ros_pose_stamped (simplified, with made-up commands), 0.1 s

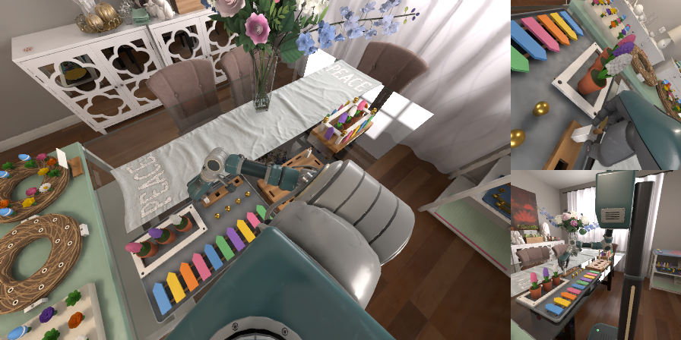R 431 -85 77, 14 -1 -99, 10 99 0, 13, tips 15 27 124, 15 67 125, 7 43 74, -10 41 66, -21 39 60. Base. Head -46 60. Camera 98 -51 755, 34 -36 -87, -72 -69 0
pose: {position: {x: 0.4309, y: -0.0851, z: 0.0768}, orientation: {x: 0.051, y: 0.996, z: -0.003, w: 0.071}}
gripper: {position: 0.0132}
thumb: {thumb_x: 0.0146, thumb_y: 0.0268, thumb_z: 0.1241}
index: {index_x: 0.0154, index_y: 0.0669, index_z: 0.1251}
middle: {middle_x: 0.0066, middle_y: 0.0432, middle_z: 0.0738}
ring: {ring_x: -0.0103, ring_y: 0.0405, ring_z: 0.0662}
little: {little_x: -0.0211, little_y: 0.0390, little_z: 0.0598}
base: {forward: 0.0000, left: 0.0000, turn_left: 0.000}
head: {pan: -0.803, tilt: 1.051}

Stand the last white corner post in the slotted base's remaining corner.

pose: {position: {x: 0.4308, y: -0.0853, z: 0.0772}, orientation: {x: 0.051, y: 0.996, z: -0.003, w: 0.071}}
gripper: {position: 0.0077}
thumb: {thumb_x: 0.0152, thumb_y: 0.0309, thumb_z: 0.1241}
index: {index_x: 0.0154, index_y: 0.0629, index_z: 0.1251}
middle: {middle_x: 0.0064, middle_y: 0.0434, middle_z: 0.0731}
ring: {ring_x: -0.0104, ring_y: 0.0405, ring_z: 0.0655}
little: {little_x: -0.0214, little_y: 0.0391, little_z: 0.0594}
base: {forward: -0.0001, left: 0.0000, turn_left: 0.000}
